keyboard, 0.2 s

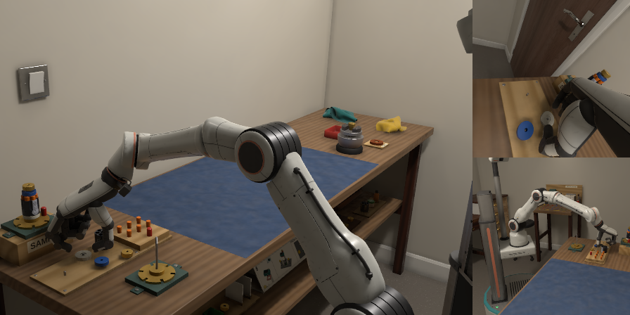R -357 680 1221, 0 100 0, -100 0 -9, 28, tips 24 32 155, 23 101 156, 9 62 105, -14 57 94, -30 55 84. Base. Camera 703, 1 33 95, 100 -3 0

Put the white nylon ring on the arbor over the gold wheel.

> f5
